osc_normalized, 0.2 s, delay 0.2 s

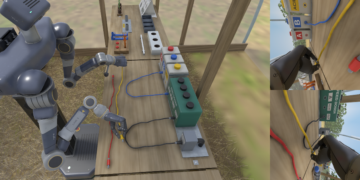R 400 -264 57, 20 -72 -67, 97 25 2, 3, tips 15 33 124, 17 58 125, 6 44 69, -10 40 61, -21 40 55. L 411 341 57, 12 74 -66, -99 15 -1, 3, tips 15 -32 124, 16 -57 125, 7 -44 65, -10 -40 58, -21 -40 52. Base. Camera 448 -692 845, 4 69 -72, 100 -5 0

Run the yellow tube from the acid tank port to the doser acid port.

[0.187, 0.066, 0.081, -0.016, -0.026, 0.207, 1.00, 0.000, 0.000, 0.000, 0.000, 0.000, 0.000, 0.000, 0.000, -0.011, 0.001, 0.005, -0.008, 0.001, -0.001, -0.007, 0.173, -0.078, 0.082, 0.011, -0.031, -0.207, 0.99, 0.000, 0.000, 0.000, 0.000, 0.000, 0.000, 0.000, 0.000, 0.000, 0.000, 0.000, 0.000, 0.000, 0.000, 0.000, 0.000, 0.000, 0.000]
